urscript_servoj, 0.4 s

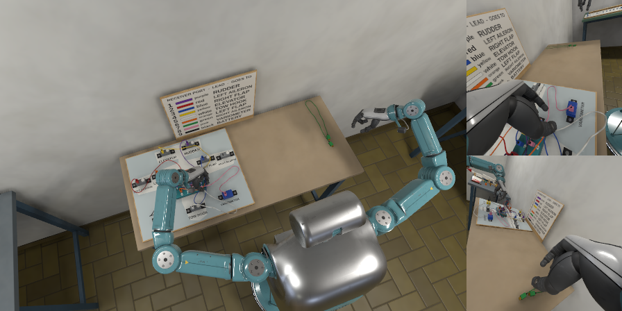R joints 101 81 -63 89 124 -81 -22, 474 -389 242, -4 31 -95, 75 64 18, 15, tips 15 26 124, 15 68 126, 7 44 74. L joints 110 71 -85 93 121 -80 -11, 475 320 164, -34 -19 -92, -73 68 13, 14, tips 15 -26 124, 16 -68 125, 6 -43 74. Torso joints 230. Base. Camera 23 322 1356, 41 -12 -90, -33 -95 -2
servoj([1.7555, 1.4111, -1.0912, 1.5602, 2.1686, -1.4102, -0.3914]) # right
rq_move(216) # right
set_thumb([0.015, 0.026, 0.124]) # right
set_index([0.015, 0.068, 0.126]) # right
set_middle([0.007, 0.044, 0.074]) # right
servoj([1.9137, 1.2391, -1.4834, 1.6254, 2.1102, -1.3928, -0.1930]) # left
rq_move(217) # left
set_thumb([0.015, -0.026, 0.124]) # left
set_index([0.016, -0.068, 0.125]) # left
set_middle([0.006, -0.043, 0.074]) # left
set_torso([0.230])
set_base([0.000, 0.000, 0.0000])

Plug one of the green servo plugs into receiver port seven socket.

servoj([1.7537, 1.4113, -1.0920, 1.5598, 2.1696, -1.4085, -0.3932]) # right
rq_move(215) # right
set_thumb([0.015, 0.025, 0.125]) # right
servoj([1.8474, 0.9642, -1.4932, 1.4886, 2.2657, -1.4024, -0.2913]) # left
rq_move(216) # left
set_index([0.015, -0.068, 0.125]) # left
set_middle([0.006, -0.044, 0.074]) # left
